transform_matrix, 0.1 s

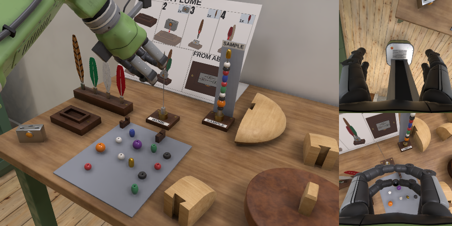R 620 -275 173, 53 -34 -78, -54 -84 0, 0, tips 18 -7 130, 18 4 130, -18 14 130, -18 -14 130. L 381 76 127, 0 0 -100, 0 -100 0, 126, tips 18 74 147, 18 -74 147, -18 -74 147, -18 74 147. Base. Camera 121 -459 405, 82 23 -53, 29 -96 3
right matrix: 0.658 -0.536 0.528 0.620 -0.415 -0.844 -0.339 -0.275 0.628 0.004 -0.778 0.173; gripper: 0.000; thumb: 0.018 -0.007 0.130; index: 0.018 0.004 0.130; middle: -0.018 0.014 0.130; ring: -0.018 -0.014 0.130
left matrix: 1.000 0.000 -0.002 0.381 0.000 -1.000 0.001 0.076 -0.002 -0.001 -1.000 0.127; gripper: 0.126; thumb: 0.018 0.074 0.147; index: 0.018 -0.074 0.147; middle: -0.018 -0.074 0.147; ring: -0.018 0.074 0.147
base: 0.000 0.000 0.000

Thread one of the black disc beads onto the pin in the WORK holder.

right matrix: 0.656 -0.535 0.532 0.662 -0.414 -0.845 -0.338 -0.280 0.630 0.001 -0.776 0.203; thumb: 0.018 -0.005 0.129; index: 0.018 -0.001 0.127; middle: -0.018 0.008 0.128; ring: -0.018 -0.008 0.128
left matrix: 1.000 0.000 -0.003 0.381 0.000 -1.000 0.001 0.076 -0.003 -0.001 -1.000 0.127
